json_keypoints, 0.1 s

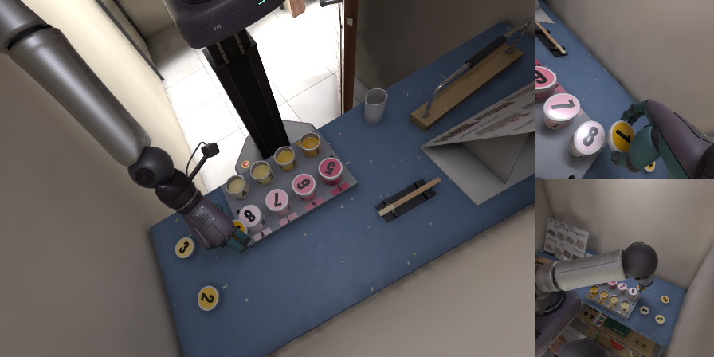R 506 -228 128, 0 0 -100, 97 26 0, 50, tips 15 14 124, 24 79 126, 6 79 125, -10 43 56, -22 42 51. Base. Camera 733 -88 697, -47 -2 -88, 43 87 -25
{"arm": {"points": [506.7, -227.5, 247.9, 472.6, -236.7, 128.0, 540.1, -218.7, 127.8], "thumb": [14.7, 14.1, 124.4], "index": [24.2, 78.7, 125.6], "middle": [6.1, 79.3, 125.1], "ring": [-10.0, 42.9, 55.6], "little": [-21.8, 41.7, 50.8]}, "base": [0.0, 0.0, 0.000]}

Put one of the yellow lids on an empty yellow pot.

{"arm": {"points": [476.1, -166.9, 249.9, 450.3, -177.2, 129.9, 501.2, -155.6, 129.9], "thumb": [17.1, 47.1, 116.4], "index": [22.0, 60.2, 122.5], "middle": [5.9, 63.6, 121.2], "ring": [-10.2, 43.3, 55.4], "little": [-21.3, 41.3, 51.6]}, "base": [-0.2, 0.0, 0.000]}
